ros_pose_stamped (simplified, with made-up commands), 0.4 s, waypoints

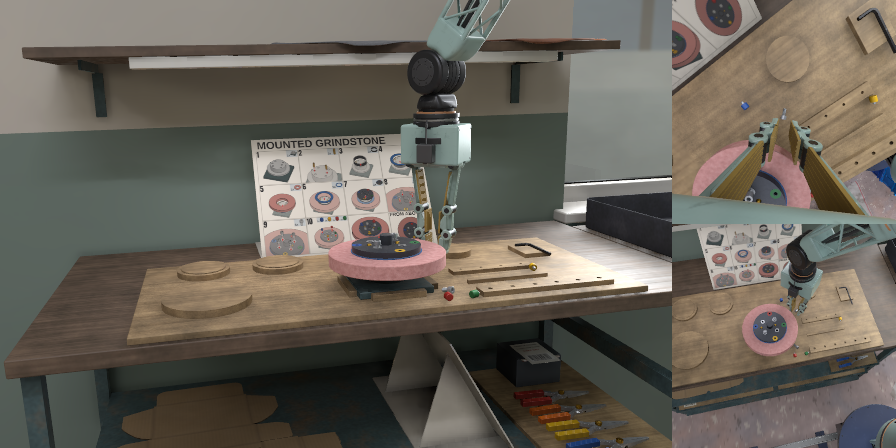R 653 385 68, 0 0 -100, -69 -72 0, 22. Base. Camera -508 852 381, 95 -21 -21, -23 -97 -3
pose: {position: {x: 0.6529, y: 0.3851, z: 0.0683}, orientation: {x: -0.929, y: 0.371, z: 0.002, w: 0.001}}
gripper: {position: 0.0220}
base: {forward: 0.0000, left: 0.0000, turn_left: 0.000}

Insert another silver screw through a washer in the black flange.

pose: {position: {x: 0.6551, y: 0.3879, z: 0.0385}, orientation: {x: -0.924, y: 0.382, z: 0.001, w: 0.001}}
base: {forward: -0.0001, left: 0.0000, turn_left: 0.000}
